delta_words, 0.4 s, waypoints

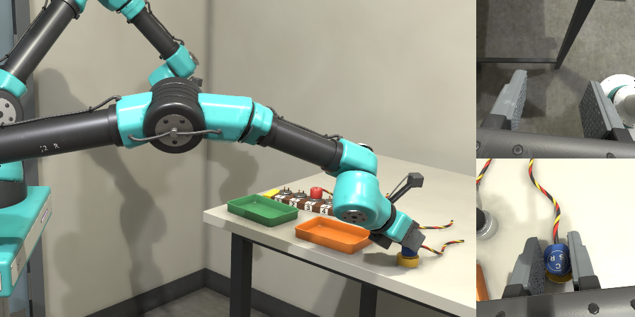R 365 553 1385, 69 58 42, 52 0 -85, 27. L -115 488 2016, 48 64 -60, -79 1 -62, 58. Camera 609, 1 27 96, 100 -2 0

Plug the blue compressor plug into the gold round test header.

R down 3 close 27
